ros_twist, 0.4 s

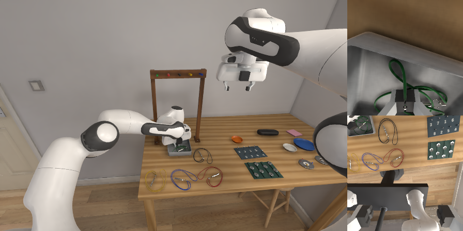R 578 -255 483, 0 0 -100, 0 -100 0, 80. L 721 16 28, 0 0 -100, 42 -91 0, 2. Camera -73 4 692, 88 4 -48, 4 -100 0

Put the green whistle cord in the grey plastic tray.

right_twist: {linear: {x: 0.000, y: 0.000, z: 0.000}, angular: {x: 0.00, y: 0.00, z: 0.00}}
right_gripper: {position: 0.080}
left_twist: {linear: {x: -0.001, y: 0.002, z: -0.001}, angular: {x: 0.00, y: 0.00, z: 0.00}}
left_gripper: {position: 0.061}
